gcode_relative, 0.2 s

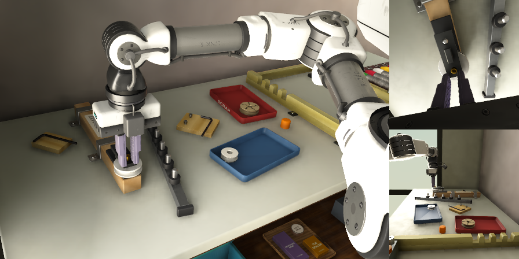R 649 170 83, 1 0 -100, -5 -100 0, 14. Camera 110 376 505, 71 -47 -52, -51 -86 6

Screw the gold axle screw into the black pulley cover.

G91 G1 X3.0 Y-7.6 Z-0.1 A-0.2 B-0.2 C5.3 S13.7
